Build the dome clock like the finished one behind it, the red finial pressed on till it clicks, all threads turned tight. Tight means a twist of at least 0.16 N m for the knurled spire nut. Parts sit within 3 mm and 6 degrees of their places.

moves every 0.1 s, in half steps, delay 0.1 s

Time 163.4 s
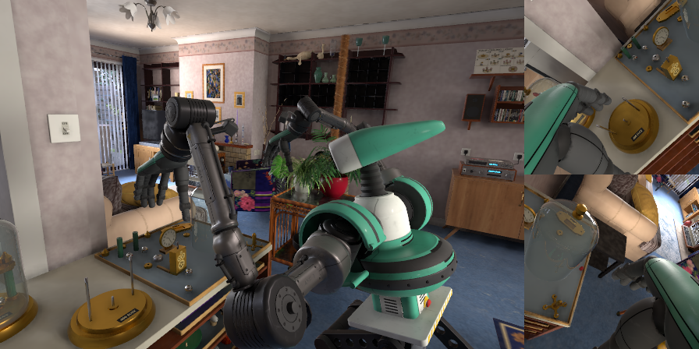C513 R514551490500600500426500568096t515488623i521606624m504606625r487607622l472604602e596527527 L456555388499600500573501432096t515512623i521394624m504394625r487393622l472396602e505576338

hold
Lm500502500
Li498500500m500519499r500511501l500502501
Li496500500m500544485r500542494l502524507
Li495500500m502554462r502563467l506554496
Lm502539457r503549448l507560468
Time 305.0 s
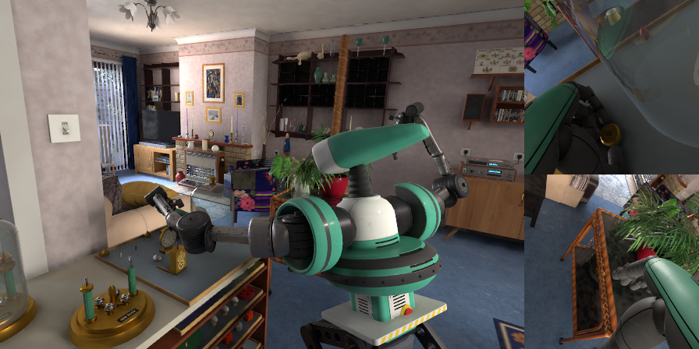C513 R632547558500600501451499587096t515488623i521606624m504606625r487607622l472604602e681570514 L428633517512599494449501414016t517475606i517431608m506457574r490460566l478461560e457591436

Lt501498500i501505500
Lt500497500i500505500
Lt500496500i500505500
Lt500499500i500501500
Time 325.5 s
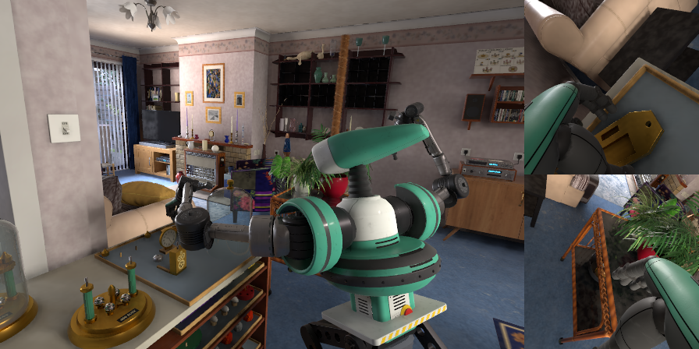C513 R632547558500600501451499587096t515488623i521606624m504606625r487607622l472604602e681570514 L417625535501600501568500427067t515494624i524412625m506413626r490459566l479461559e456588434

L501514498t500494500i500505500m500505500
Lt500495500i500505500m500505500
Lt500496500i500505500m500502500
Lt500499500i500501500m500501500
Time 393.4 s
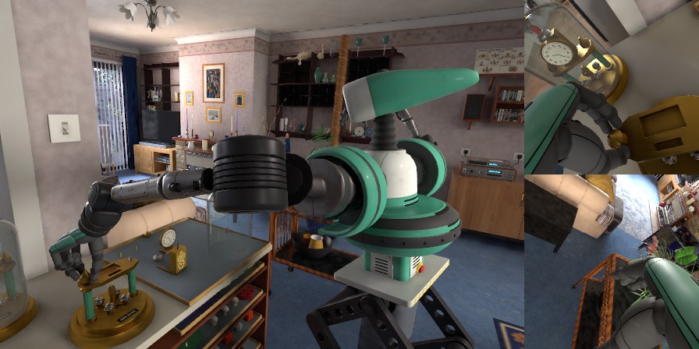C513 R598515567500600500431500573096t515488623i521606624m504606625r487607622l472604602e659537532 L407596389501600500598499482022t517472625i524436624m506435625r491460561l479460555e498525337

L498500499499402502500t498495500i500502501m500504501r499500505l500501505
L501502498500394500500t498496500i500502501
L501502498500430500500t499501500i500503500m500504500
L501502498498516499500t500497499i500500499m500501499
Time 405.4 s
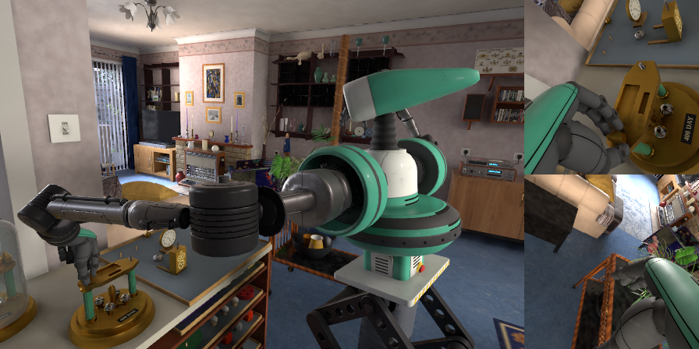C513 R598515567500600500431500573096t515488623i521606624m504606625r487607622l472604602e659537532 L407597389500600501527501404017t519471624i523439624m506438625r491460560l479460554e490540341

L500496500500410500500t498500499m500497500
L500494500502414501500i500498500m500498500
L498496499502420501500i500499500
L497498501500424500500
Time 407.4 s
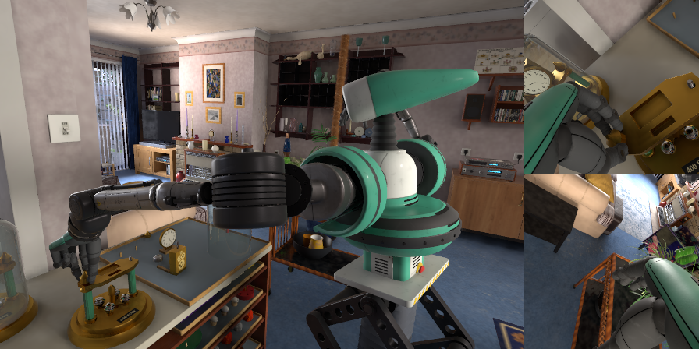C513 R598515567500600500431500573096t515488623i521606624m504606625r487607622l472604602e659537532 L407597389500600500578500438014t517469624i523440624m506439625r490460560l479460554e498530336

L498498499502592501500t499495499i500501500m500502499r500499500l500500499
L498498499503600499500t500501500i499500500m500499500r500500501l500500501
L497498501504574500500i499499500
L497500501504534500500t499502500i500499500m500499500r500500501l501500501
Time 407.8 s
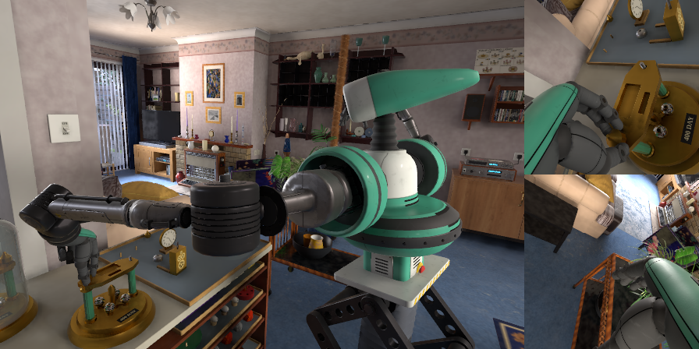C513 R598515567500600500431500573096t515488623i521606624m504606625r487607622l472604602e659537532 L407597389500600500523500403017t519470624i523439625m506438625r490460560l478460554e490540341

Lt498501500i500498500m500497500
L499498502500502500500m500498500
hold
L499498502500498500500t499500499
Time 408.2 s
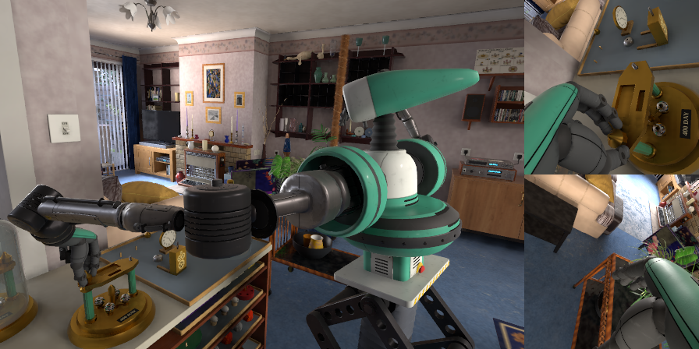C513 R598515567500600500431500573096t515488623i521606624m504606625r487607622l472604602e659537532 L407597389500600501515501401021t517472624i523437625m506436625r490460560l479460555e487542343

L500498500500466500500
L500498500498422499500
L502496501500406500500e553460458
L502494501502412501500
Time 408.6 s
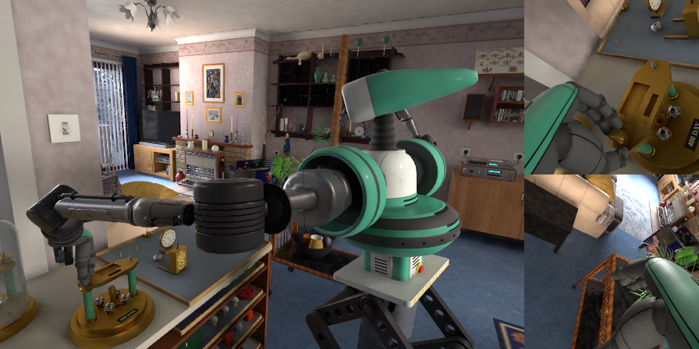C513 R597515567500600500431500573096t515488623i521606624m504606625r487607622l472604602e659537532 L407597389501600500550499414021t517473624i523437625m506436625r490460560l479460555e492538339

L498496499502418501500m500498500r500500501l500500501
L498500499500422500500e514448503
L497498501500426500500
L499498502500426500500
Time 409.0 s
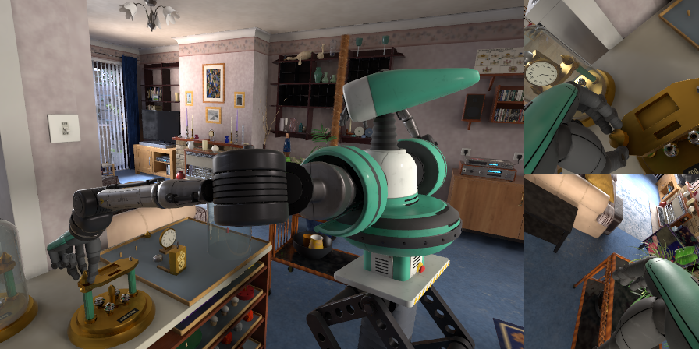C513 R598515567500600500431500573096t515488623i521606624m504606625r487607622l472604602e659537532 L407596389500600500590500457022t516473624i523437625m506434625r490460561l479460555e499529336

L500498500500418500500t500499501e487496512
L501500498500410500500
L498502499499402502500t499502501i501502501m501505500r500500505l500501504
L498502499499394502500
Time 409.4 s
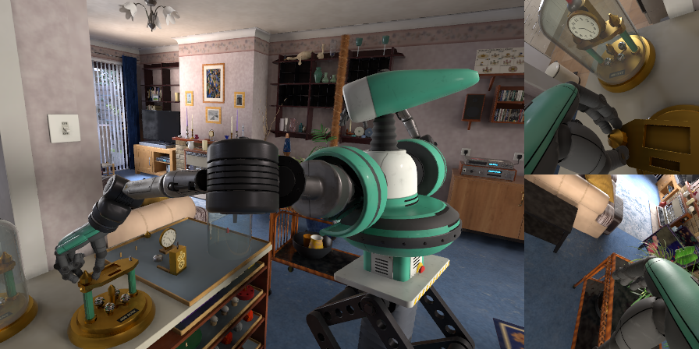C513 R598515567500600500431500573096t515488623i521606624m504606625r487607622l472604602e659537532 L407596389500600501598499518022t516472624i523437625m506434625r490460562l479461556e496526339

L501502498500438500500t499498500i500499500m501500500l500500503
L503502499498526499500t500492498i499501499m500501499r499500500l500499500
L501498498498584499500t500486497i499504499m499504498r500500497l501499498
L503496497501598498500t501483495i499507498m499507497l501500497e545462473
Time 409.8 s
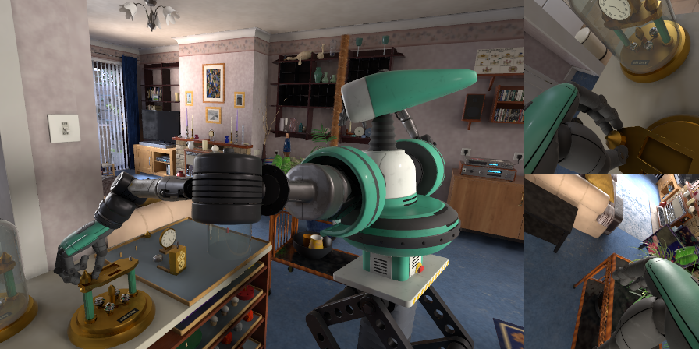C513 R597515567500600500431500572096t515488623i521606624m504606625r487607622l472604602e659537532 L407597390500600500594500533018t516470624i523438625m507437625r490460566l478461559e491531341

L500496496503594499500r500500497l501499497
L497496497502584501500t499486496i499506498m500507497r500500497
L495494496501578503500r500500497l500500498
L494494498502576501500t498486496r500500497l500500498
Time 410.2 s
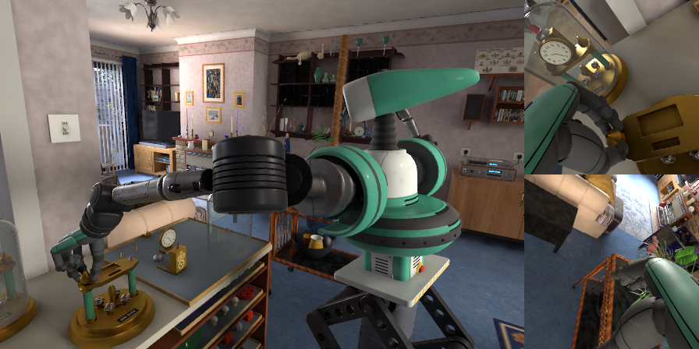C513 R598515567500600500431500573096t515488623i521606624m504606625r487607622l472604602e659537532 L407597390501600500595500468014t518468624i523440625m506438624r490460562l479460556e498526337

L496496499502578501500r500500497l500500498e490552494
L496496499502582501500
L496498499502588501500t498492498i500503499m500503499r500500499
L496498499502598501500t500499500i500501500m500501500r500500501l500500501
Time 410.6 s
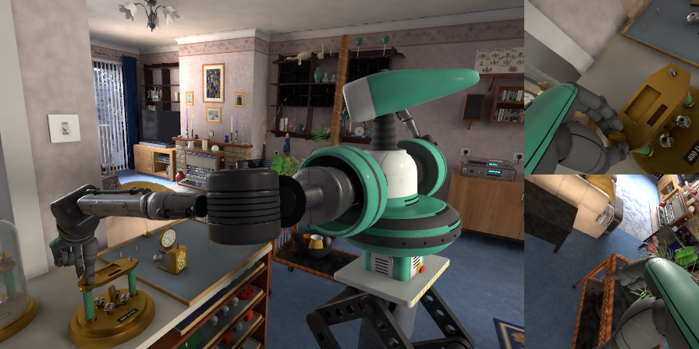C513 R598515567500600500431500573096t515488623i521606624m504606625r487607622l472604602e659537532 L407597389501600500561500420014t519468624i523440625m506438624r490460559l479460553e496534336

L497498501502572501500t500501500i500499500m500499500
L497498503502490501500t499502500i499499500m500499500
L497496501500424500500t498502500i500498500m500497500
L500496500502408501500t498501500i500497500m500497500
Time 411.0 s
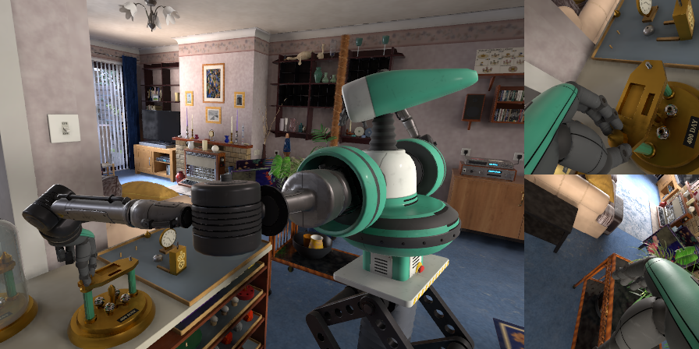C513 R597515567500600500431500572096t515488623i521606624m504606625r487607622l472604602e659537532 L407597389500600500544500410019t520471625i523438625m506437625r490460560l478460554e491540340

L500494500502414501500t498501500
L497496501500420500500
L497498501500422500500i500499500r500500502l500500501
L498500499502424501500
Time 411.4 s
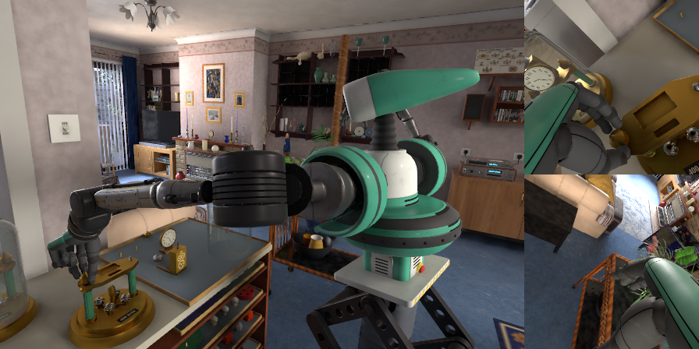C513 R598515567500600500431500573096t515488623i521606624m504606625r487607622l472604602e659537532 L407596389500600500588500453023t518473625i523436625m506435625r490460560l478460554e498529336

L500500500502420501500t500500499r500500501e490492509
L500500500500410500500
L499500497500402500500t497494500i500503501m500503501r500500505l501501505
L501504498500394500500t497496500
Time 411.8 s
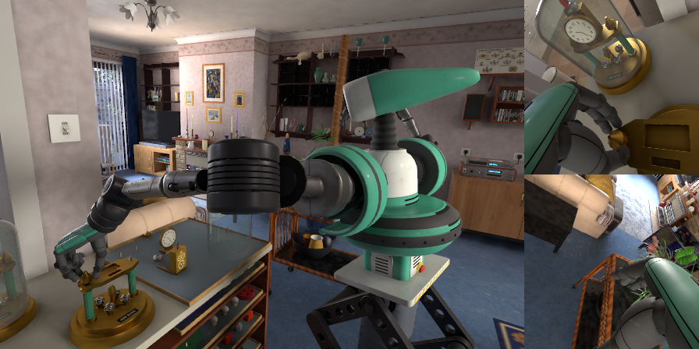C513 R598515567500600500431500573096t515488623i521606624m504606625r487607622l472604602e659536532 L407596389500600501599499514023t518473624i523435625m506435625r490460562l478460555e496526338

L500502500499424502500t498496500i500504500m500504500
L498502499498506499500t500497499i500501499m500501499e503502497
L501502498498576499500t501491497i500503498m500503498r500500498l500500498e540462475
L501498496500598500500t501485495i499505498m500505497r500500497
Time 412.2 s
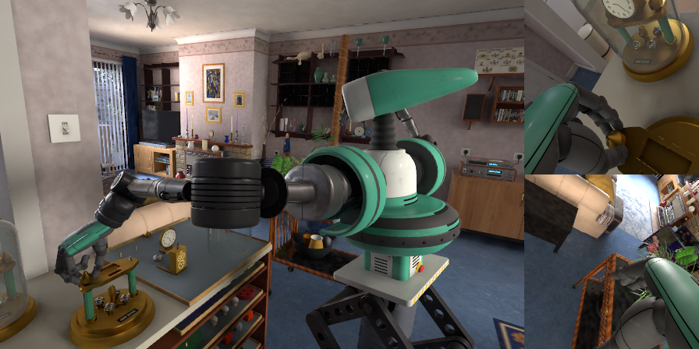C513 R597516567500600500431500573096t515488623i521606624m504606625r487607622l472604602e659537532 L407597390500600501593500537018t516471625i523439625m506438625r490460566l479461560e491532341

L500496496501596498500l501500497
L497496497500586500500t499486496i499505499m499507498r500500497l501500497
L494496498502578501500t498487496r500500497
L494494498502576501500r500500497l500500498
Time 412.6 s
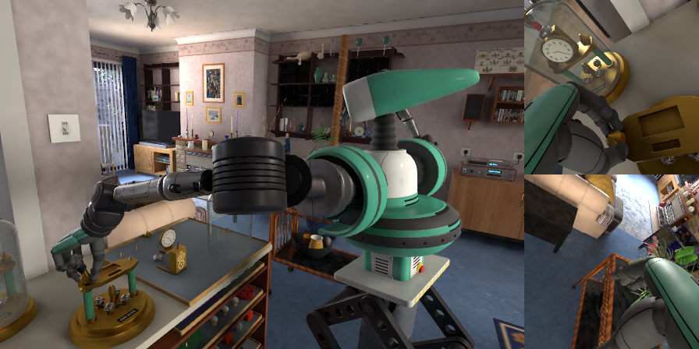C513 R598515567500600500431500573096t515488623i521606624m504606625r487607622l472604602e659537532 L407597389501600500596499471015t518469624i523440625m506438625r490460562l479461556e498526337

L496496499502578501500t497486496m500505498r500500497l500500498e493552491
L496498499502582501500
L497498501502586501500t497491498i500503499m500503499
L497498501502596501500t499498500i500501500m500501500r500500501l500500501
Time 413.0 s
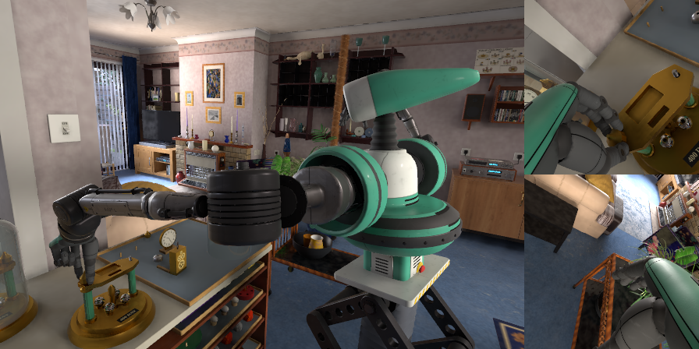C513 R598515566500600500431500573096t515488623i521606624m504606625r487607622l472604602e659537532 L407597389501600500563499423015t518469624i523440625m505439625r491460559l479461554e497534336

L497500501504594501500t500501500i500499500m500499500
L499500502504560500500t500502500m500498500
Lt499502500i500498500m500497500
Lt499502499i500498500m500497500
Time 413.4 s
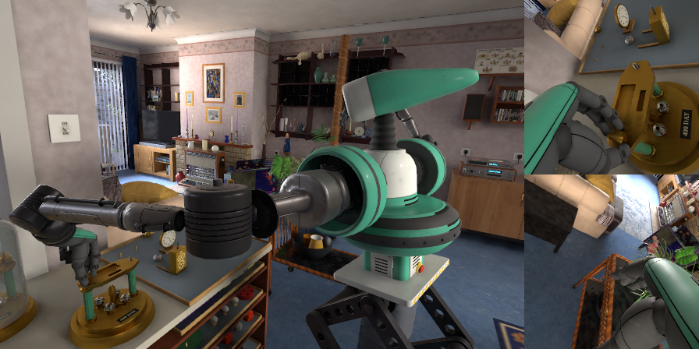C513 R597515567500600500431500573096t515488623i521606624m504606625r487607622l472604602e659537532 L407597389500600501516501401019t519471625i523439625m505437625r491460560l479461555e488542343

hold
L500498500500492500500
L499498502500454500500i500498500m500499500r500500501l500500501
L499498502500418500500
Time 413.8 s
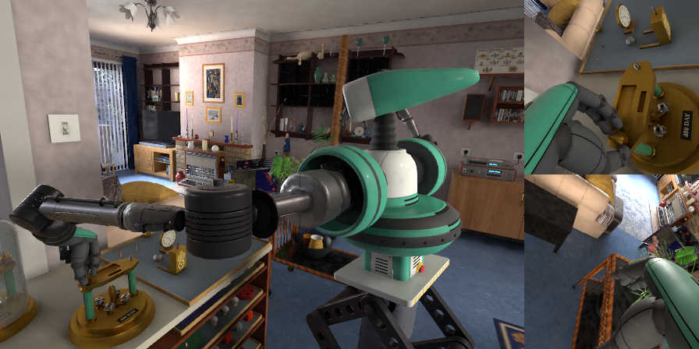C513 R598515567500600500431500573096t515488623i521606624m504606625r487607622l472604602e659537532 L407597389500600501523501403023t518473624i523437625m505435625r491460560l479461555e488542343

L503496499500410500500t499499500r500500501
L501494498499414502500
L498496499499420502500t498499500i500499500r500500502l500500502
L497498501502424501500m501499500
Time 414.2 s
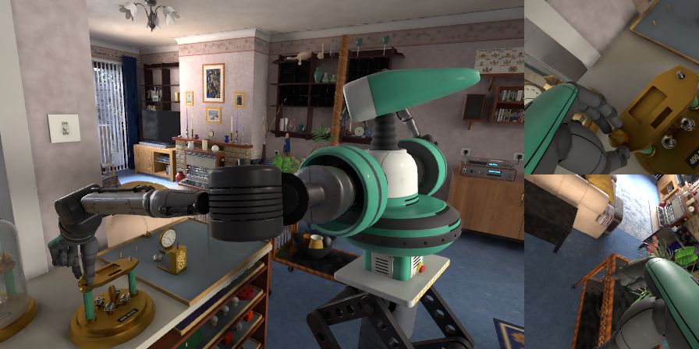C513 R598515566500600500431500573096t515488623i521606624m504606625r487607622l472604602e659537532 L407596389500600500577500436023t517473624i523435625m505434625r491460562l479461556e497533336

L497500501502426501500t498500500i500501500m501501500r499499504l500500503e504470506
L500500500500422500500t499497500i500504500m501504500
L501500498500416500500t499500500e483508511
L500500500502446501500t500501500i500501500m500502500r500500501
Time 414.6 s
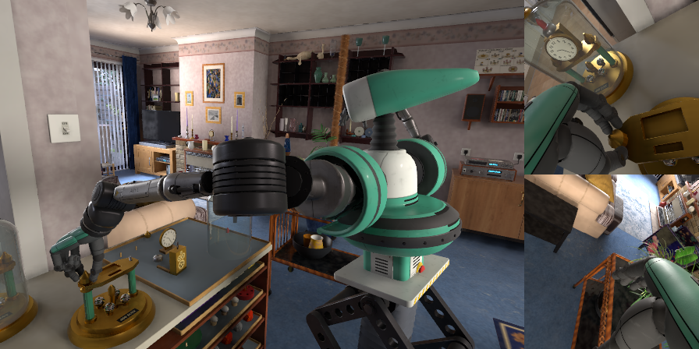C513 R598515567500600500431500573096t515488623i521606624m504606625r487607622l472604602e659537532 L407596389500600501599500488020t515472624i523437625m507436625r490460566l478461559e498526337

L497498501500510500500t500497499i500500499r500500499
L498498499498560499500t501488497i499505498m499505498r500500497l501500498
L499498497500578500500t502481495i499508498m499508497
L499498497502578501500t501482495r500500497l501499497
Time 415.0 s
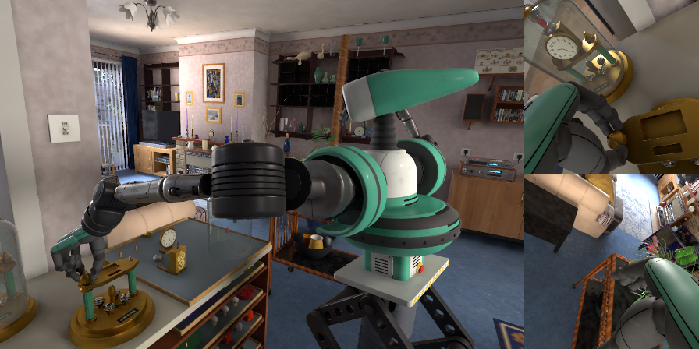C513 R598515567500600500431500573096t515488623i521606624m504606625r487607622l472604602e659537532 L407597389501600500597500474016t517470623i523440624m506438625r490460564l479461558e498527337

L498498499502576501500t499483495i499506498m500507497r500500497
L497498501502580501500t497485495i499507498l501500498
L499500502502584501500t495485495r500500497l500500498
L499500502502590501500l500500498
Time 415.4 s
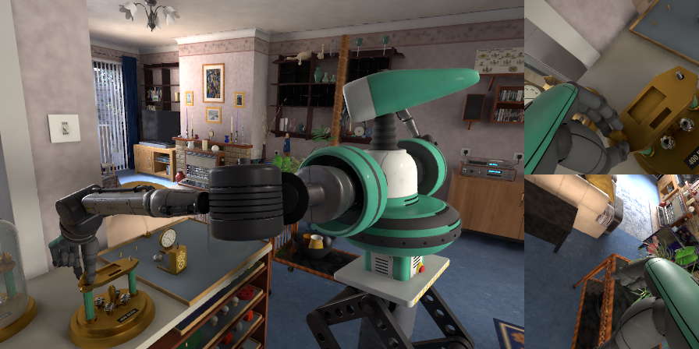C513 R598515567500600500431500573096t515488623i521606624m504606625r487607622l472604602e659537532 L407597389500600500567500425014t520468623i523440625m506439624r490460561l479460555e497533336

L499500502500596500500
L499500502502572501500t494485495r500499497l500499498
L497500501503532499500
Lt491486496l500499498
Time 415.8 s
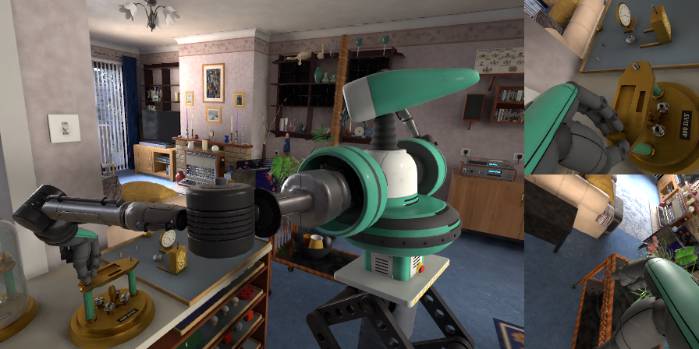C513 R598515567500600500431500573096t515488623i521606624m504606625r487607622l472604602e659537532 L407597389499600501517501401012t521467623i523441624m506440624r490459558l478459553e488541342

L497498501500502500500
Lt492488496i499505498r500499499
Lt496495498i500502499m500503499
Lt500500499i500499500m500500499r500500501l500500501
L497496501t500501500m500499500r500501501
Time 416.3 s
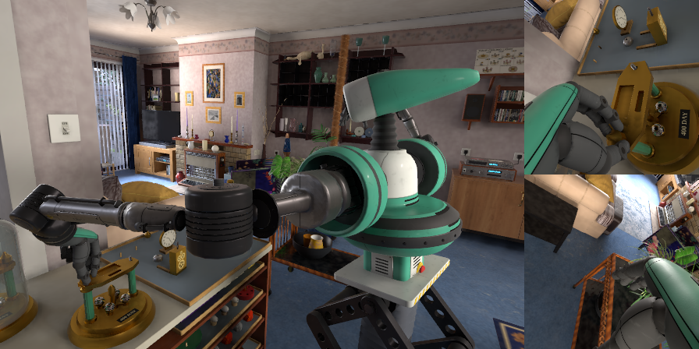C513 R598515567500600500431500573096t515488623i521606624m504606625r487607622l472604602e659537532 L407597389500600500516500401013t521467624i523441624m506439624r490458556l478459551e487542343

L497496501t500501500i500498500m500498500
Lt499502500i500498500m500498500
Lt499503500i500496500m500496500
Lt496507500i500493500m500494500r500500503l501502502
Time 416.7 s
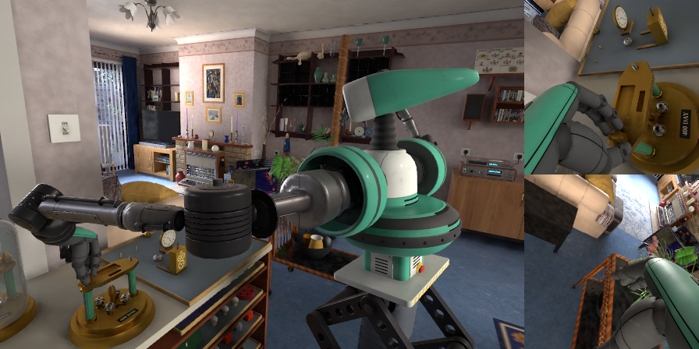C513 R598515567500600500431500573096t515488623i521606624m504606625r487607622l472604602e659537532 L407596389500600501516501401018t522470624i524438625m506437624r490459557l478459552e487542343

Lt494507501m500494501r500501504l500501503
Lt495504501i500496501m501496501
L500494500i500498501r500500502l501502503
L500484500t499499500r500500502l501502503
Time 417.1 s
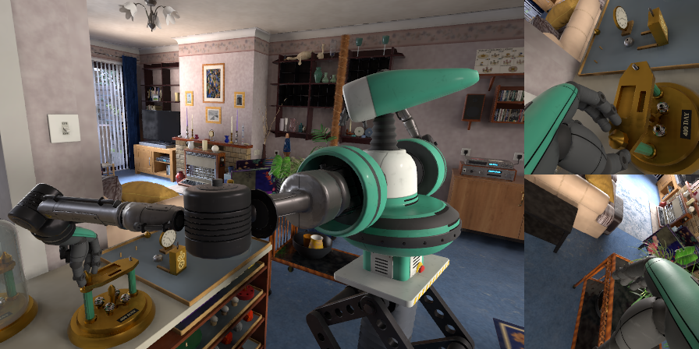C513 R598515567500600500431500573096t515488623i521606624m504606625r487607622l472604602e659537532 L407596389500600501516501401032t516477624i524431625m506431625r490460561l478460555e487542343

L500472500r500500502l501501503
L502462501r500500502
L502456501r500500502
L500454500r500500502l500499501
